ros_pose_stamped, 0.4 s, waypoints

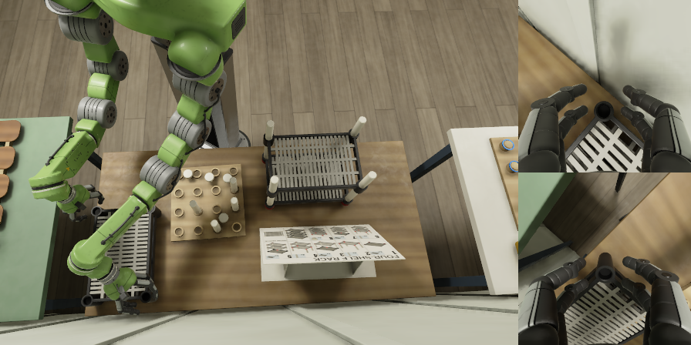R 530 -38 121, 0 -2 -100, -98 18 0, 52, tips 18 -34 147, 18 34 147, -18 34 146, -18 -34 146. L 683 314 131, 18 60 -78, 96 -29 0, 51, tips 18 34 147, 18 -34 147, -18 -34 147, -18 33 147. Base. Camera 487 598 1266, -30 -15 -94, -50 87 2
right_pose: {position: {x: 0.5300, y: -0.0375, z: 0.1207}, orientation: {x: 0.639, y: -0.769, z: 0.008, w: 0.005}}
right_gripper: {position: 0.0523}
right_thumb: {thumb_x: 0.0180, thumb_y: -0.0341, thumb_z: 0.1470}
right_index: {index_x: 0.0184, index_y: 0.0342, index_z: 0.1469}
right_middle: {middle_x: -0.0184, middle_y: 0.0340, middle_z: 0.1465}
right_ring: {ring_x: -0.0184, ring_y: -0.0340, ring_z: 0.1464}
left_pose: {position: {x: 0.6831, y: 0.3136, z: 0.1305}, orientation: {x: -0.758, y: -0.562, z: -0.266, w: 0.198}}
left_gripper: {position: 0.0513}
left_thumb: {thumb_x: 0.0184, thumb_y: 0.0337, thumb_z: 0.1469}
left_index: {index_x: 0.0184, index_y: -0.0336, index_z: 0.1469}
left_middle: {middle_x: -0.0184, middle_y: -0.0337, middle_z: 0.1469}
left_ring: {ring_x: -0.0184, ring_y: 0.0335, ring_z: 0.1468}
base: {forward: 0.0000, left: 0.0000, turn_left: 0.000}

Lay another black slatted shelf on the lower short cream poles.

right_pose: {position: {x: 0.5292, y: -0.0373, z: 0.1045}, orientation: {x: 0.639, y: -0.769, z: 0.003, w: 0.005}}
right_gripper: {position: 0.0524}
right_thumb: {thumb_x: 0.0180, thumb_y: -0.0327, thumb_z: 0.1470}
right_index: {index_x: 0.0184, index_y: 0.0327, index_z: 0.1468}
right_middle: {middle_x: -0.0184, middle_y: 0.0326, middle_z: 0.1464}
right_ring: {ring_x: -0.0184, ring_y: -0.0326, ring_z: 0.1464}
left_pose: {position: {x: 0.6825, y: 0.3144, z: 0.1148}, orientation: {x: -0.758, y: -0.562, z: -0.266, w: 0.198}}
left_gripper: {position: 0.0514}
left_thumb: {thumb_x: 0.0184, thumb_y: 0.0339, thumb_z: 0.1469}
left_index: {index_x: 0.0184, index_y: -0.0336, index_z: 0.1472}
left_middle: {middle_x: -0.0184, middle_y: -0.0336, middle_z: 0.1470}
left_ring: {ring_x: -0.0184, ring_y: 0.0336, ring_z: 0.1469}
base: {forward: 0.0000, left: 0.0001, turn_left: 0.000}
